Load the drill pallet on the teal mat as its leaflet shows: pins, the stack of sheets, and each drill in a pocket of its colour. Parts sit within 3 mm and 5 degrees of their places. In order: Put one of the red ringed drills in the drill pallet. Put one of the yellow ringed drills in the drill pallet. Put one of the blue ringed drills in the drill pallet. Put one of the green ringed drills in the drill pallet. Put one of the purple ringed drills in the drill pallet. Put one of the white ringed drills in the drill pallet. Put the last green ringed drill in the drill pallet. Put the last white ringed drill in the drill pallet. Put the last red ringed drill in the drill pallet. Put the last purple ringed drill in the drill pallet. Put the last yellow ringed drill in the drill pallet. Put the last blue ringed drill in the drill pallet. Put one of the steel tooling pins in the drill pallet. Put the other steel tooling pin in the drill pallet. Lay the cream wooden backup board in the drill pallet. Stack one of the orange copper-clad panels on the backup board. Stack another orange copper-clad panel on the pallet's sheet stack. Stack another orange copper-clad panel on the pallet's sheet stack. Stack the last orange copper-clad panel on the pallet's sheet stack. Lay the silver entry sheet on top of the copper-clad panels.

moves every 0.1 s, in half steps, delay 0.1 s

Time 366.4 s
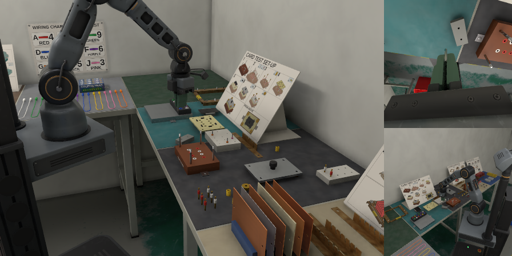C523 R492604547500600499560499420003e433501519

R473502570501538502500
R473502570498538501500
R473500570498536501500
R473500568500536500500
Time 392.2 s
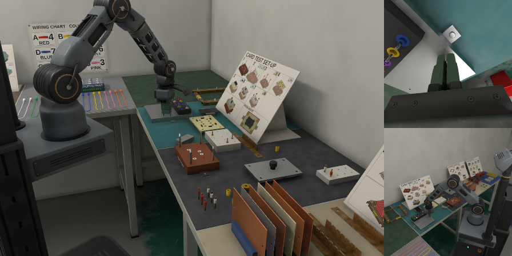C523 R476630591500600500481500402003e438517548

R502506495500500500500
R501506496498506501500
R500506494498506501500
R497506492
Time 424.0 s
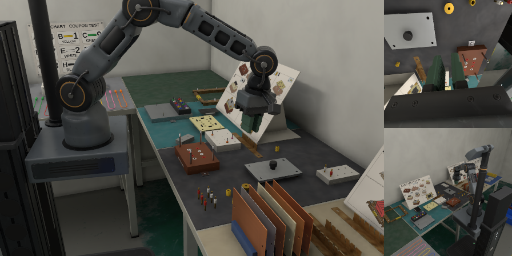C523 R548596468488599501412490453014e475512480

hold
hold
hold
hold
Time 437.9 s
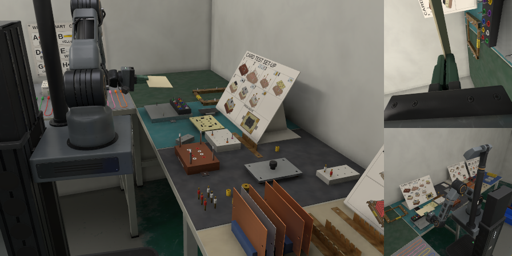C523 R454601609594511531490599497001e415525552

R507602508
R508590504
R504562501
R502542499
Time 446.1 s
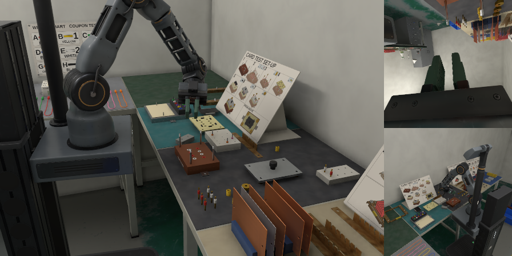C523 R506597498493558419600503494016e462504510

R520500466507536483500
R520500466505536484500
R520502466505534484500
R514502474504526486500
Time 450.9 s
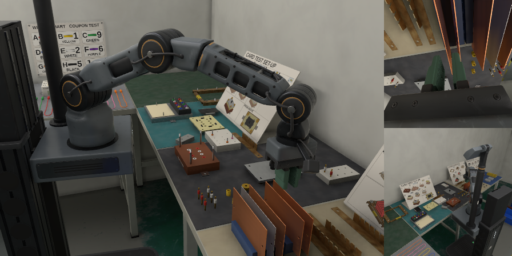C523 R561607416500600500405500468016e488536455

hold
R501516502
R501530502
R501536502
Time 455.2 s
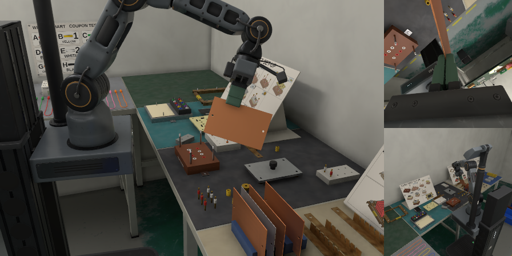C523 R532574460470588464500462407000e466503485

R476496540494464515500
R477498537494466515500
R477498537496466514500
R477498537497464516500
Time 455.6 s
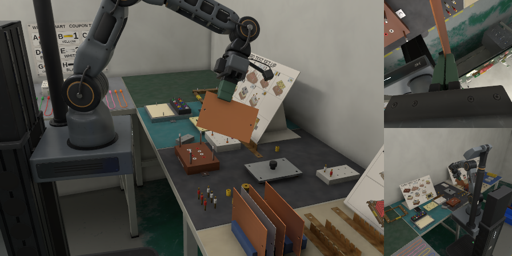C523 R526573468471583453529460413000e462500490

R478496539495464516500
R478498539494464515500
R478498539494466515500
R477498537494466515500
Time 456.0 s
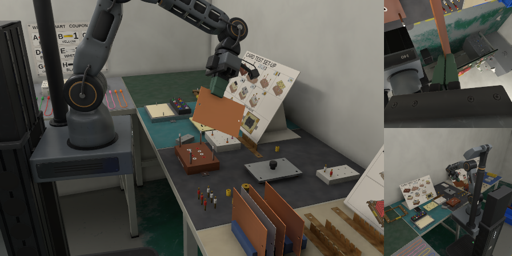C523 R521573478477578442557463427000e456498495

R479500539497464516500
R479500539495464516500
R479498537493466515500
R480500534490466514500
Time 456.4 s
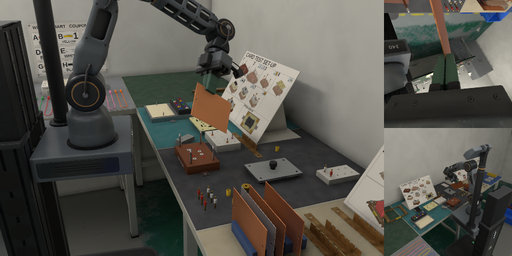C523 R517573485483574435575467443000e453497497

R480500534492464513500
R481500536492464513500
R481500536490466514500
R481502536491466516500
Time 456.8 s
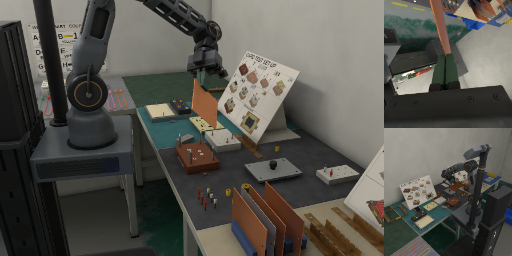C523 R513572492494568427590472467000e449496499

R483502536491466516500
R481500536492464513500
R483500536492464513500
R483502536490464514500
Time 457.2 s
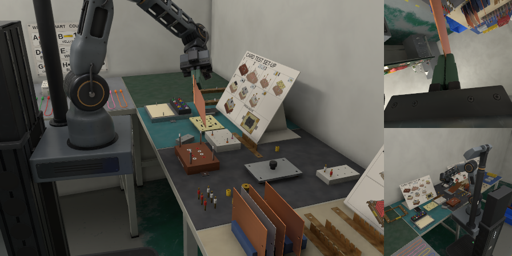C523 R509573500506563423598481493000e445495501

R483502537490466514500
R481502538490466514500
R481502538487466513500
R481504536485466511500
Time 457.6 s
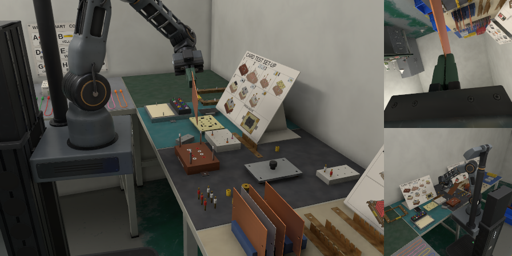C523 R505573509522558422597493522000e441494503

R483504537485466511500
R483502537485466511500
R483502537483466512500
R483504537483466512500
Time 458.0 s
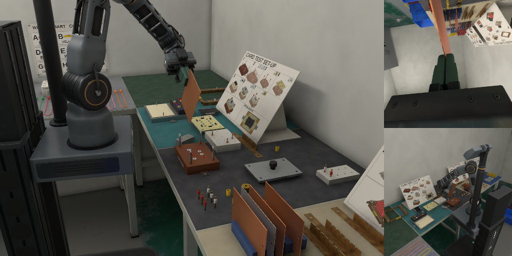C523 R501574516535552422590503543000e440495505

R481504538485466511500
R481504538485466511500
R481504538485466511500
R482506540484466510500
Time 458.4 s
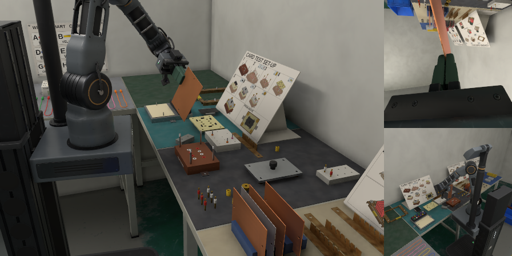C523 R497574524550547427576516563000e438495507

R483504537486470509500
R491502522490480508500
R496502508
hold
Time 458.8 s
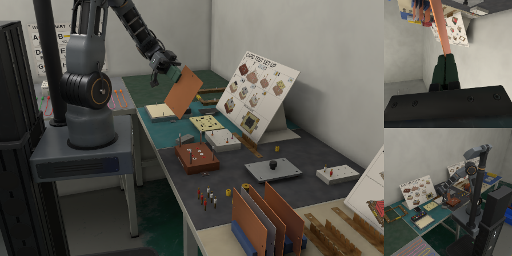C523 R494575531562543435559529575000e436495509

R500500500
R499500503500498500500
R493502517492488503500
R484504533485476505500
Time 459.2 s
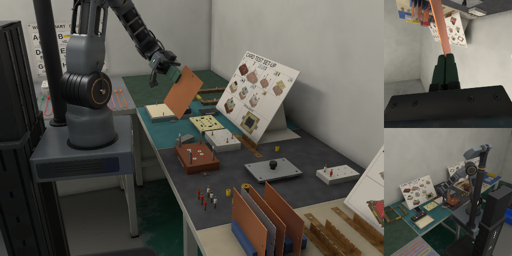C523 R494576532564543436557530577000e436495509

R479506545479468505500
R478506546477468506500
R479506545479468505500
R479508545479468505500
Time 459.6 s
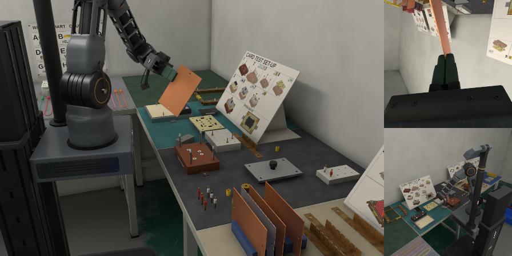C523 R490577541574537444540543581000e435496513

R478508546477468506500
R478508546477468506500
R478508548479468505500
R478508546479468505500
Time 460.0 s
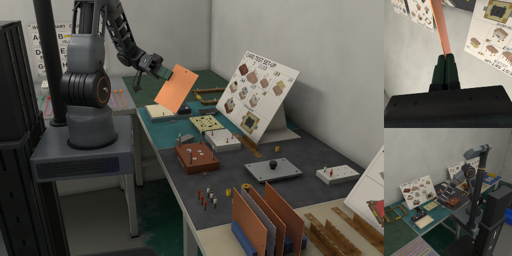C523 R485578550585532457518558580000e432497517

R478510548478468503500
R476510548475468502500
R474512553475470500500
R471512556474472498500
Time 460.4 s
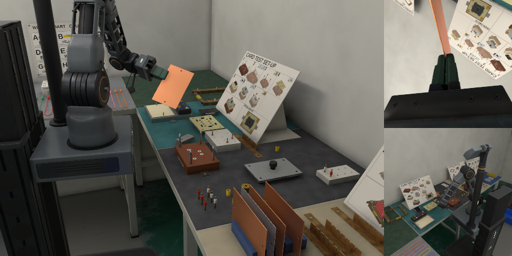C523 R480581560592528472500571571000e430499522

R471512558474472498500
R471514556474470498500
R471514556474470498500
R471514556473470496500
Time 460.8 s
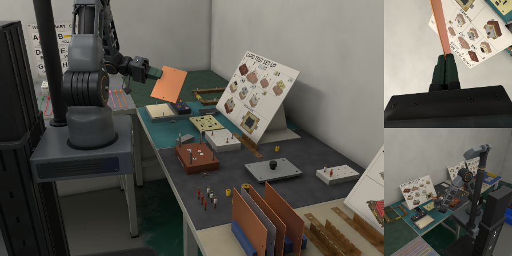C523 R474583572597523488488583555000e426502529

R471514556475470496500
R469516557475470496500
R466518562475472494500
R466520567474474492500
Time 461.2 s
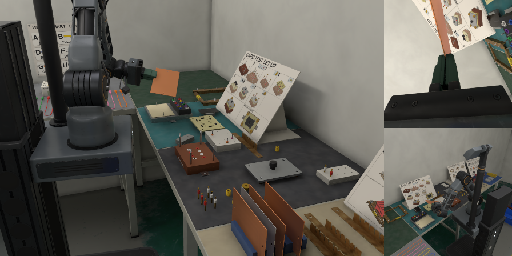C523 R466587586598518507481593532000e422508536

R464520567473474490500
R464522567475474488500
R464526563475472488500
R469534559475474488500
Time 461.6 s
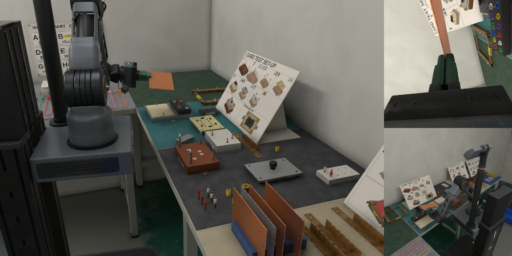C523 R459591599597513520484598513000e418513542

R474546553478478491500
R480564547483482493500
R490586533
R499602517497496499500
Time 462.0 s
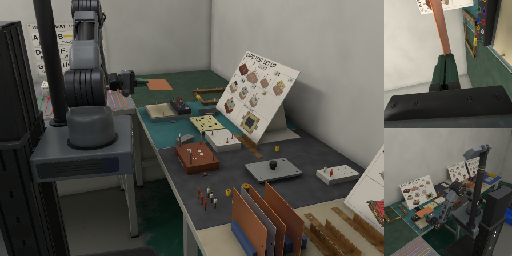C523 R454603609594511532490599497000e415522550

R506602506
R507588502
R504562501
R502542499
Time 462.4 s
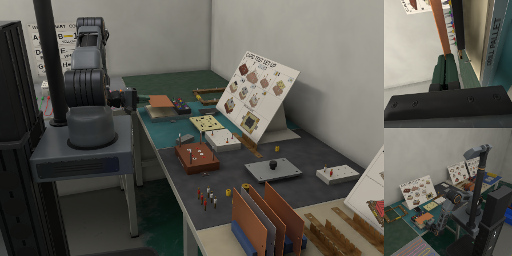C523 R455622611594511533490599496000e414538560

R500522500
R500508500
R500502500
hold
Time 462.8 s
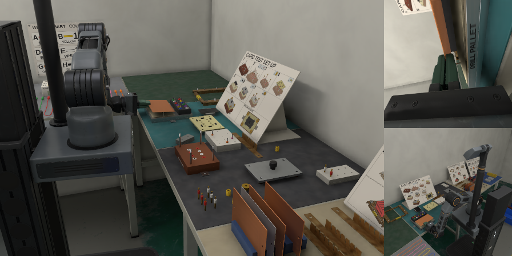C523 R455627611594511533490599496000e414543562

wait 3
R499502498
R497504499
R497506499
R500508500
R500510500
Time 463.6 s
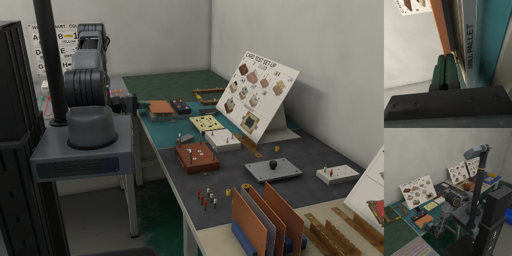C523 R455627611594511533490599496000e414544562

R500510500
R499508498
R500506500
hold
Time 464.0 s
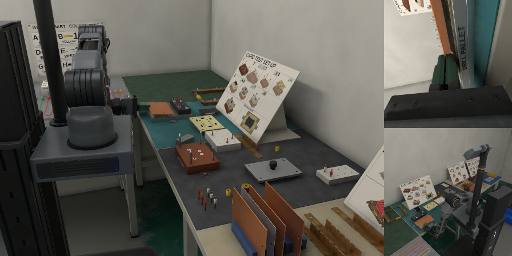C523 R455629611594511533490599496000e413545562

R500500500
hold
hold
hold
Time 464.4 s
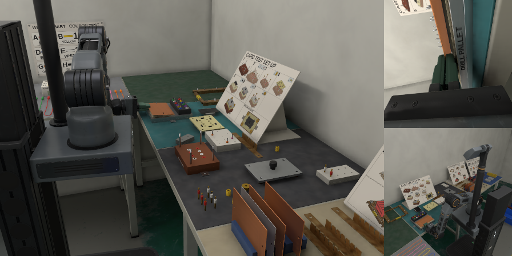C523 R455630611594511533490599496000e413546563

R500500500500500500510
R500500500500500500507
hold
R497500499
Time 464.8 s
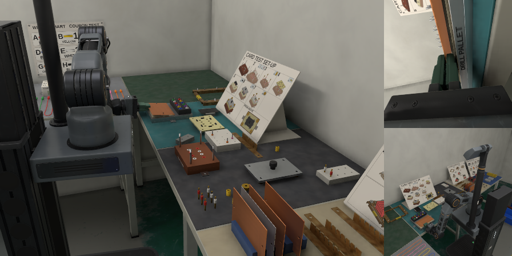C523 R455629611594511533490599496009e413545563

R492502496
R488500496
R485500494
R484500495
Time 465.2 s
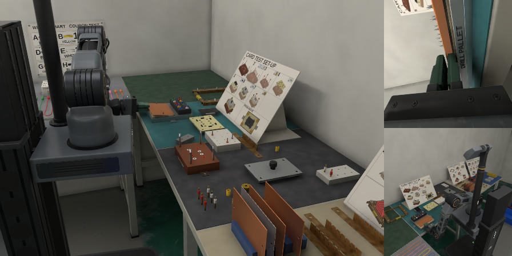C523 R454630610594511533490599496005e413546562

R480486492
R476464491
R478434491
R485408494
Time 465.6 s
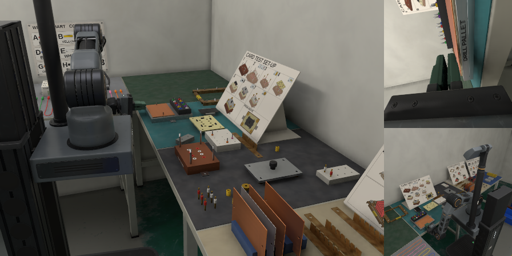C523 R449626609594511533490599496005e410542561

R495392491
R501388485
R511404471505506502511
R521430457513516506500
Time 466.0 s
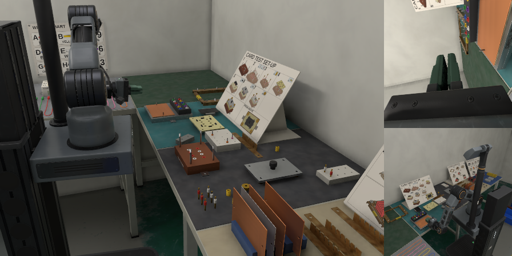C523 R448603606594511533489599496005e411521548

R529460444518524511500
R537480435521528512500
R544494424522532514500
R545500421522532514500
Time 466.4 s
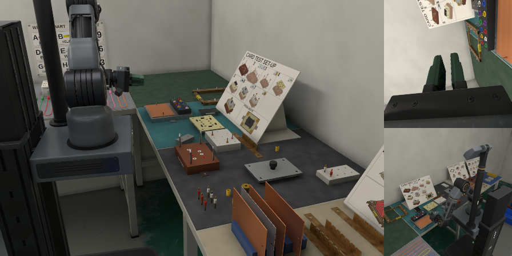C523 R454595594597515519482598512016e415513542

R544502424521530512500
R539502428522530509500
R536502433523532507500
R535502435522534503500
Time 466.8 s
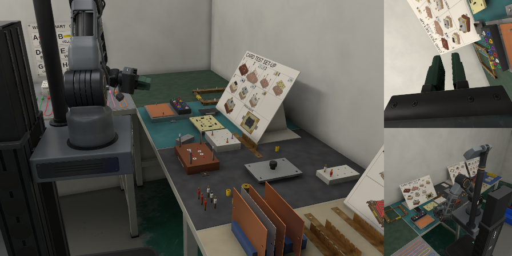C523 R463595578598522500479593531016e420509538

R535500435520534504500
R535502435520534504500
R533502436522534503500
R533502436522534503500
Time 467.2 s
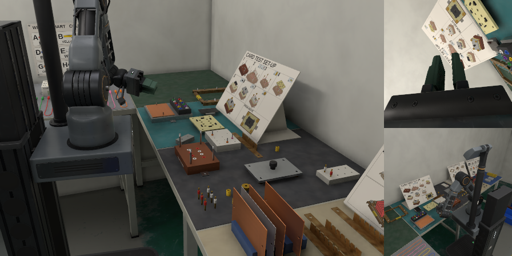C523 R470595567595526483485587547016e424507536

R531500441522532501500
R527500444520532497500
R525500449520534495500
R524500452518534496500
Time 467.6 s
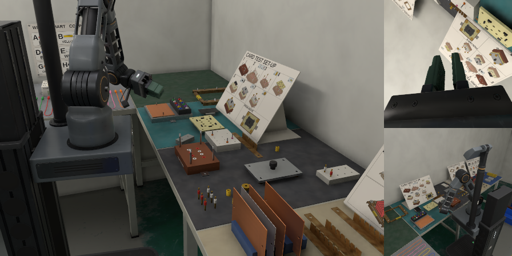C523 R477596553588531463500577564016e430505532

R524500452518534496500
R523500450517534494500
R521500451519534494500
R522500452519534494500
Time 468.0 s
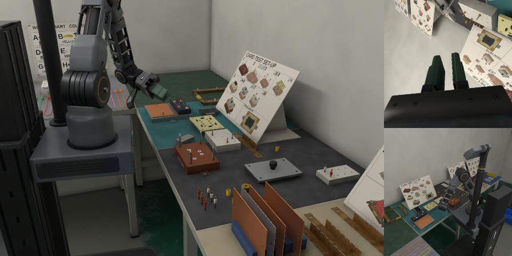C523 R482596542578534447520567571016e435504530

R522500452519534494500
R524502452520534495500
R522502454517534494500
R519500457516534490500
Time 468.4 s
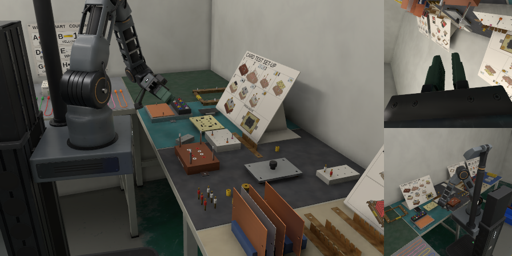C523 R486596534566539436538557573016e439502526

R518500460515534489500
R518500460513536489500
R518500460513536489500
R517500463513534487500
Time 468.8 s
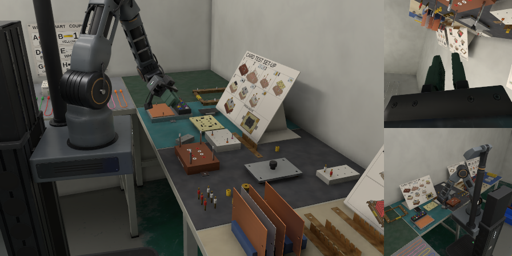C523 R490596524549542424562545565016e445502523

R517500463513534487500
R517500463513534487500
R517502463513534487500
R517502463513534487500
